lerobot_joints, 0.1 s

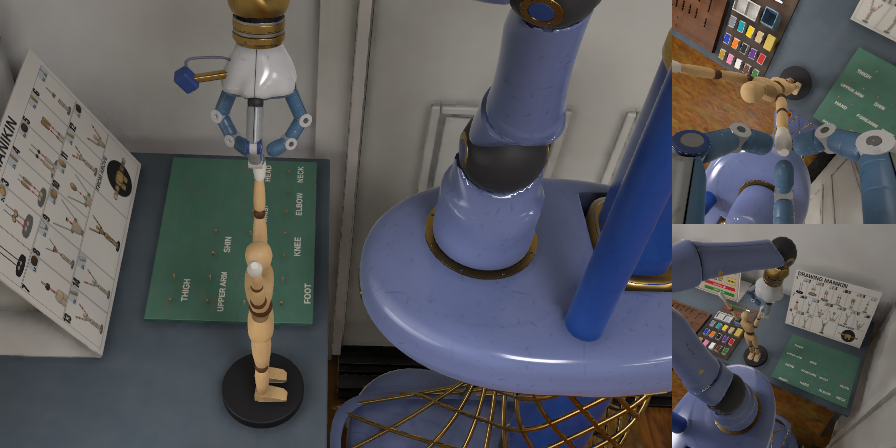R joints -94 20 -115 119 36 81 59, 369 39 410, 0 31 -95, -5 -95 -31, 21, tips 0 -19 132, 16 9 132, -16 9 132. Torso joints 590. Base. Camera 315 808 1160, -4 -66 -75, -100 1 5
{"j1.pos": -93.6, "j2.pos": 20.3, "j3.pos": -114.9, "j4.pos": 118.9, "j5.pos": 35.6, "j6.pos": 80.6, "j7.pos": 59.4, "grip.pos": 15, "thumb_x.pos": 0.0, "thumb_y.pos": -19.3, "thumb_z.pos": 131.7, "index_x.pos": 15.6, "index_y.pos": 8.7, "index_z.pos": 131.6, "middle_x.pos": -15.8, "middle_y.pos": 9.1, "middle_z.pos": 131.6, "t1.pos": 590.1, "forward.pos": 0.0, "left.pos": 0.0, "turn_left.pos": 0.0}

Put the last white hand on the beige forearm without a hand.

{"j1.pos": -97.6, "j2.pos": 25.3, "j3.pos": -126.9, "j4.pos": 120.8, "j5.pos": 35.1, "j6.pos": 87.5, "j7.pos": 53.2, "grip.pos": 16, "thumb_x.pos": 0.0, "thumb_y.pos": -19.1, "thumb_z.pos": 132.3, "index_x.pos": 16.5, "index_y.pos": 9.4, "index_z.pos": 131.8, "middle_x.pos": -15.9, "middle_y.pos": 9.4, "middle_z.pos": 132.0, "t1.pos": 590.1, "forward.pos": 0.0, "left.pos": 0.0, "turn_left.pos": 0.0}
